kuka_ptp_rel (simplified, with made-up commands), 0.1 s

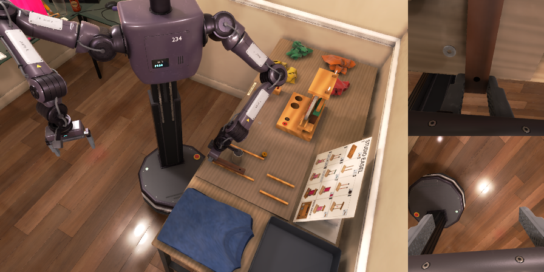R joints 12 118 -20 130 -68 18 125, 322 -402 1158, 0 0 -100, 0 -100 0, 110. L joints 40 45 -81 98 -64 -22 -4, 307 143 849, -18 -18 -97, 71 -70 0, 27. Torso joints 899. Base. Camera 999 -154 2000, -57 21 -80, 30 95 3

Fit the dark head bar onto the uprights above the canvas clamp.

L: PTP_REL {A1 0.11, A2 4.87, A3 1.39, A4 4.58, A5 -0.72, A6 1.18, A7 1.02}
L: GRIP(0.0)
